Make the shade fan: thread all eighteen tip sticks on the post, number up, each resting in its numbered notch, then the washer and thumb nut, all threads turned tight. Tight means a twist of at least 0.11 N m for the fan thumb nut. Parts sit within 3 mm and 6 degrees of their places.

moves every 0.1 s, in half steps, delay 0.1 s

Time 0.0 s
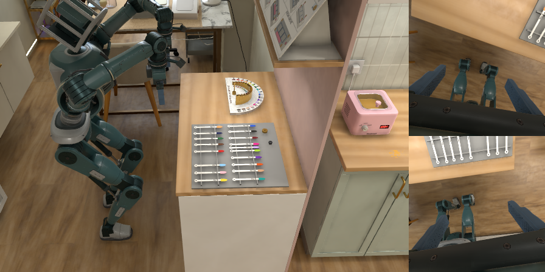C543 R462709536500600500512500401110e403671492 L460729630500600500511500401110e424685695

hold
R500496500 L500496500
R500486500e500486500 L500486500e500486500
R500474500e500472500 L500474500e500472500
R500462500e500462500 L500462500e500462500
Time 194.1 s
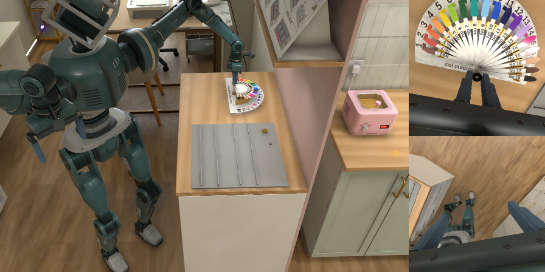C543 R408671425501600500431500427110e337633441 L542772647501600501502501400017e489665634

hold
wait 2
L500502500
L500504500
L500506500
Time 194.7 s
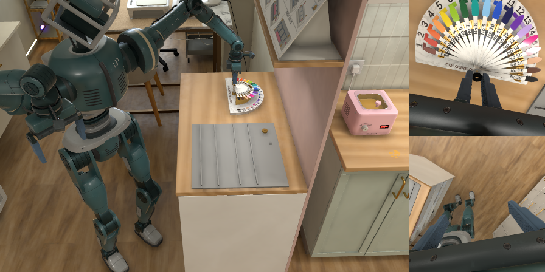C543 R408671425501600500431500427110e337633441 L542772647501600501502501400017e490665634

L500508500
L500510500
L500510498
L500510500
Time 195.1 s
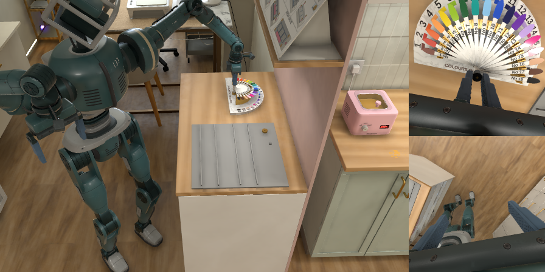C543 R408671425501600500431500427110e337633441 L542774647501600501502501400017e490667634

L500508500
L500508500
L502506500
L500504500
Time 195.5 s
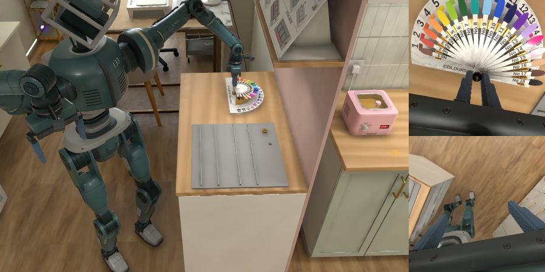C543 R408671425501600500431500427110e337633441 L542776647501600501502501400017e491668634

L500502500500502500510
L500502500500502500509
hold
hold
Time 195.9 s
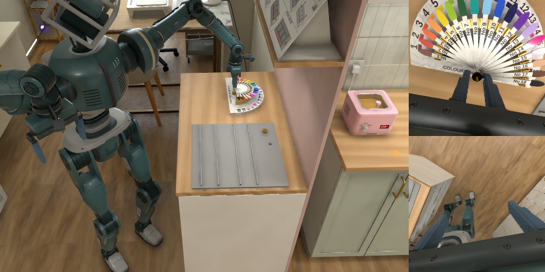C543 R408671425501600500431500427110e337633441 L542777647501600501502501400026e491669634

hold
hold
L502482496500500500518
L505464488
L516462461
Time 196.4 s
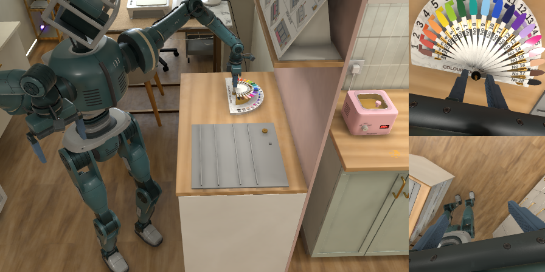C543 R409671425500600500431500427110e337633441 L543773646501600501502501400041e490666634

L527472430
L537486411
L542496404
L542502400
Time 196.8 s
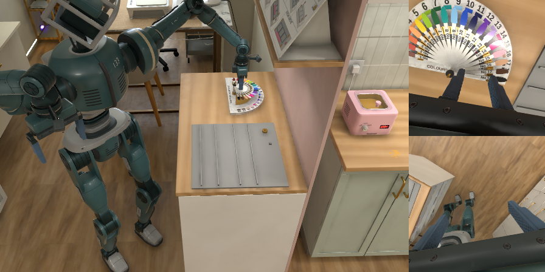C543 R408671425500600500431500427110e337633441 L551769628501600501501501400044e493667632

L543502398
L545504398
L544508400
L542512400
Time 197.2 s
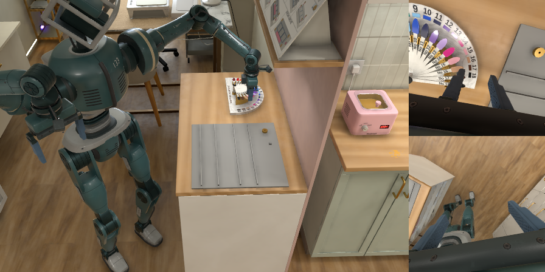C543 R408671425501600500431500427110e337633441 L560770606500600501501501400044e497682630

L544518402
L544526404
L540532404
L535540413
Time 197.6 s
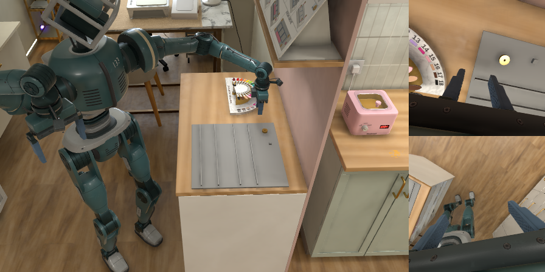C543 R409671425500600500431500427110e337633441 L570775584501600501502501400044e503708617

L529548431
L519546456
L508534479
L503518494
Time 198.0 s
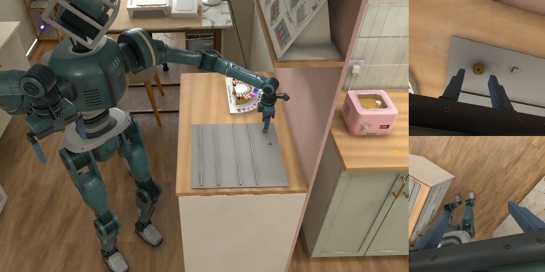C543 R409671425500600500431500427110e337633441 L574785574501600501502501400044e507716604

hold
hold
L500500502500498500500
hold
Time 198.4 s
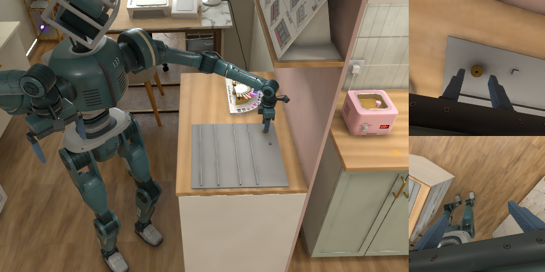C543 R408671425501600500431500427110e337633441 L574785574501600501502501400044e506716603

hold
L500510500500500500492
L500522500
L498526498
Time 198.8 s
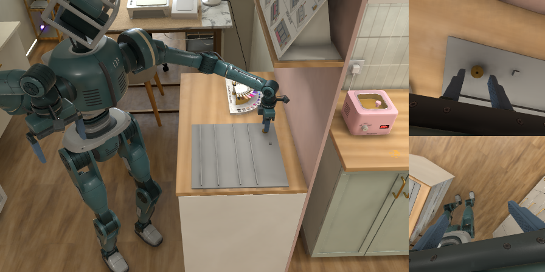C543 R408671425501600500431500427110e337633441 L574788574501600501503501400036e506717603

L498526498
L498522500
L500514500
L500508500
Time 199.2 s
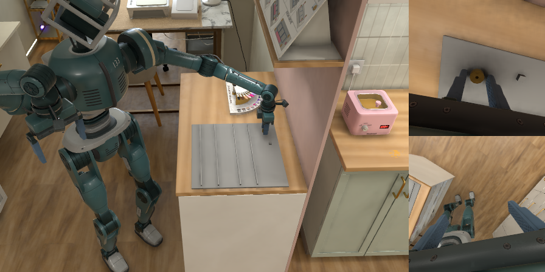C543 R408671425501600500431500427110e337633441 L574792574501600501502501400036e506719601

L500504498
L500502500
hold
hold
L500500500500500500464
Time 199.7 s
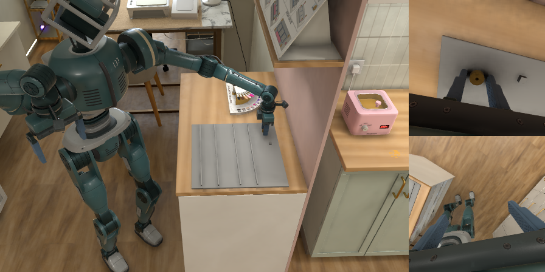C543 R408671425501600500431500427110e337633441 L574793574501600501502501400036e506719601

hold
hold
hold
hold
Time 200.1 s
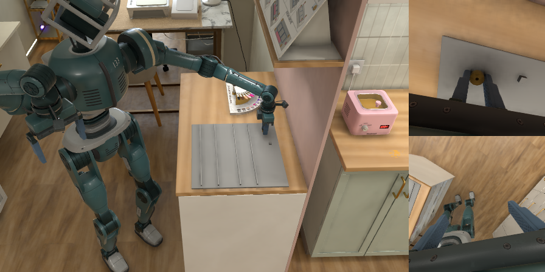C543 R408671425501600500431500427110e337633441 L574793574501600501502501400025e506719601

hold
L500482502
L497460508
L489440527
L481430548
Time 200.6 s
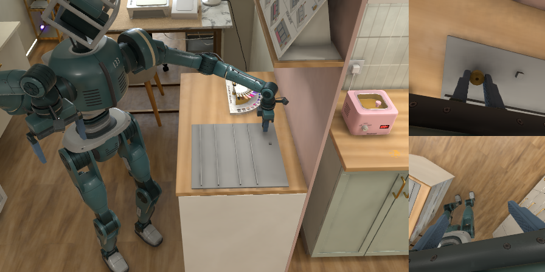C543 R409671425500600500431500427110e337633441 L573785576501600501502501400025e505716607

L473432570
L465442583e475420588
L460456592
L458468596
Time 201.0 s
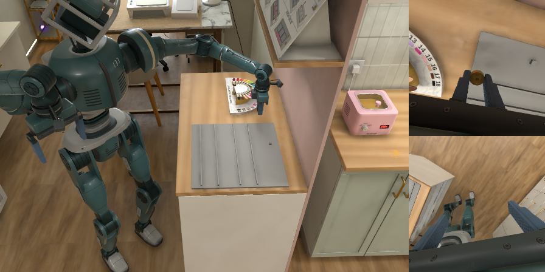C543 R408671425500600500431500427110e337633441 L566773593501600501502501400025e500699625

L458478596
L458486596
L460494598
L459498602
